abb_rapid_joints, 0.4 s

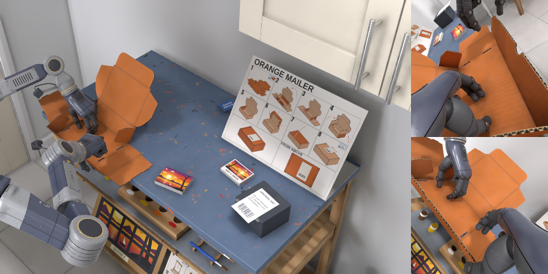R joints 61 66 -104 117 23 -52 54, 483 -127 844, 25 9 -97, 91 32 26, 60, tips 15 9 125, 23 84 125, 6 84 126, -10 41 66, -22 39 59. L joints 10 56 -37 49 65 -83 -67, 588 48 797, 0 -1 -100, -8 100 -1, 35, tips 15 -24 124, 24 -73 125, 6 -73 125, -10 -40 65, -21 -39 59. Torso joints 506. Base. Camera -202 -1172 2039, 56 48 -68, 65 -76 0
T_ROB_R: MoveAbsJ [61.3,66.4,-104.3,117.4,22.7,-51.8,54.3], vmax, fine, tool0;
T_ROB_R: g_MoveTo 59.9;
T_ROB_R: Set_thumb [15.4,9.2,124.6];
T_ROB_R: Set_index [23.4,84.0,125.3];
T_ROB_R: Set_middle [6.3,84.2,125.7];
T_ROB_R: Set_ring [-9.9,40.5,65.7];
T_ROB_R: Set_little [-21.6,38.7,59.3];
T_ROB_L: MoveAbsJ [9.9,55.9,-36.9,49.4,64.5,-83.1,-67.5], vmax, fine, tool0;
T_ROB_L: g_MoveTo 34.5;
T_ROB_L: Set_thumb [15.5,-23.8,123.6];
T_ROB_L: Set_index [23.7,-73.4,125.2];
T_ROB_L: Set_middle [6.4,-73.3,124.8];
T_ROB_L: Set_ring [-9.6,-40.4,65.1];
T_ROB_L: Set_little [-20.9,-39.3,58.7];
Set_torso [506.1];
Set_base [0.0,0.0,0.0];

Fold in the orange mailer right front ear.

T_ROB_R: MoveAbsJ [56.3,67.7,-102.3,108.7,24.9,-48.4,54.3], vmax, fine, tool0;
T_ROB_R: Set_thumb [15.8,8.7,124.9];
T_ROB_R: Set_index [23.6,83.4,125.3];
T_ROB_R: Set_middle [6.3,84.1,125.6];
T_ROB_R: Set_ring [-9.9,40.7,65.6];
T_ROB_R: Set_little [-21.4,38.7,59.2];
T_ROB_L: MoveAbsJ [9.8,55.6,-37.3,48.7,63.9,-82.8,-67.8], vmax, fine, tool0;
T_ROB_L: g_MoveTo 38.3;
T_ROB_L: Set_thumb [15.6,-20.4,124.2];
T_ROB_L: Set_index [23.8,-73.2,125.1];
T_ROB_L: Set_middle [6.4,-73.5,124.8];
T_ROB_L: Set_ring [-9.7,-40.4,65.2];
T_ROB_L: Set_little [-20.6,-39.4,58.7];
Set_torso [505.2];
